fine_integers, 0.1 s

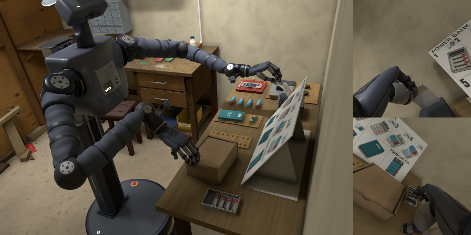R 517 -160 114, 18 -2 -98, 98 -13 18, 76, tips 15 1 124, 21 92 125, 4 92 125, -13 93 121, -27 94 107. L 752 395 180, 82 0 -57, -57 0 -82, 0, tips 15 -41 124, 21 -51 126, 4 -53 125, -13 -48 121, -27 -49 110. Base. Camera 877 -850 780, -40 74 -53, 91 41 -12
51729,-16040,11441,22633,19762,1796,7634,1455,96,12415,2113,9228,12506,413,9231,12543,-1273,9304,12135,-2734,9399,10743,75218,39546,17986,-16444,16443,-8556,0,1546,-4051,12410,2124,-5110,12564,438,-5260,12525,-1254,-4832,12110,-2741,-4864,10955,0,0,0

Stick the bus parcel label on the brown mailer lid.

51665,-16095,11479,22626,19740,1801,7561,1463,106,12417,2117,9210,12508,420,9225,12465,-1277,9286,12136,-2726,9421,10747,71743,36472,20655,-15485,17743,-9048,0,1625,-4972,12070,2061,-4440,12345,453,-4981,12392,-1190,-4761,12074,-2749,-4944,10952,2,0,3
